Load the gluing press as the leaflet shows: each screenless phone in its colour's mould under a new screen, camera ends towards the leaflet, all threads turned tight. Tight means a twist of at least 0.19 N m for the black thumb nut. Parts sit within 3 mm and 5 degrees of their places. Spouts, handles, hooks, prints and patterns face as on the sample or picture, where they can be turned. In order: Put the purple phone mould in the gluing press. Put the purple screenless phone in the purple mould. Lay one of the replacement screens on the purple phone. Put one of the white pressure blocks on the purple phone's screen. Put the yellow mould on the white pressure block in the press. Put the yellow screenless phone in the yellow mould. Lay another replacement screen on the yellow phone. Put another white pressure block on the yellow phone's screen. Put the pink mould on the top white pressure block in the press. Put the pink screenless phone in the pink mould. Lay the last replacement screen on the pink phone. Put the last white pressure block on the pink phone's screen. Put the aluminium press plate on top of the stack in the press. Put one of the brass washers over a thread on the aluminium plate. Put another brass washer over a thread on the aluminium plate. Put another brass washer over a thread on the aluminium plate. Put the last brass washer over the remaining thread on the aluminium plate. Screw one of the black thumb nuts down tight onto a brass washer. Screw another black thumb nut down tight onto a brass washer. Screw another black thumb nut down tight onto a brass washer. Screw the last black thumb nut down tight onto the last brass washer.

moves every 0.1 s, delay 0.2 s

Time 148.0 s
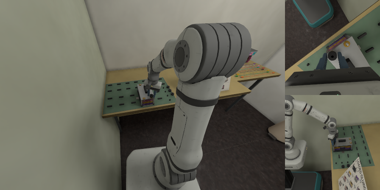C545 R516628373500600500402500518032e527518296

hold
hold
R500500500500500500483
hold
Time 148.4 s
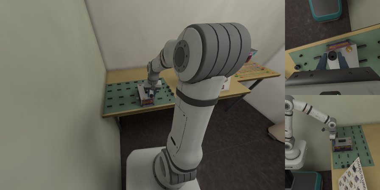C545 R516628373500600500400500499032e527518296

hold
hold
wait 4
R500500500500524500500
R500500500500547500500
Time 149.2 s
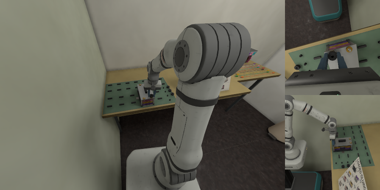C545 R516628373500600499400500499026e527518296

R500500500500559500500
R500500500500559500500
R500500500500560500500
R500500500500560500500
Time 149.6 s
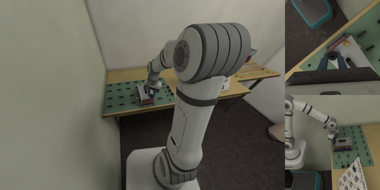C545 R516628373500600499418500557026e527518296

R499500500500560500500
R499500500500560500500
R499500501500560500500
R499500501500560500500
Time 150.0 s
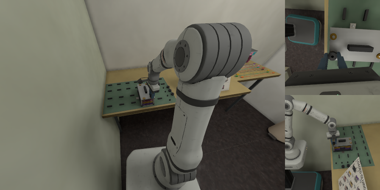C545 R516628373500600500487500599026e527518296

R499500501500559500500
R499500501500559500500
R499500501500560500500
R499500502500560500500
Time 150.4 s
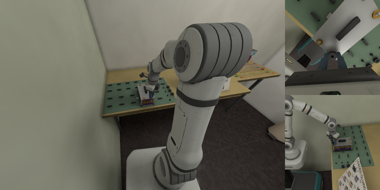C545 R516628373500600500565500576026e528518295

R500499502500560500500
R500499502500560500500
R500499502500560500500
R500499502500560500500
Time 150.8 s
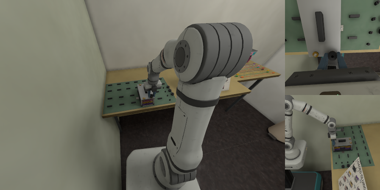C545 R516628372501600500600499503026e528518295

R501499502500560500500
R501499502500560500500
R501499502500560500500
R501499502500559500500
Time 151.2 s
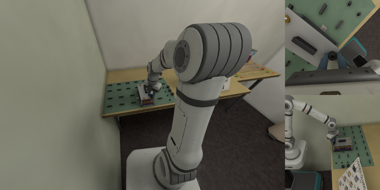C545 R516628372500600500569500428026e528518296

R501499501500559500500
R501499501500560500500
R501499501500560500500
R501499501500560500500
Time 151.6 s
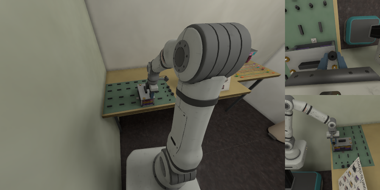C545 R516628373500600500494500400026e528518295

R501499500500560500500
R501499500500557500500
R501499500500544500500
R501499500500529500510
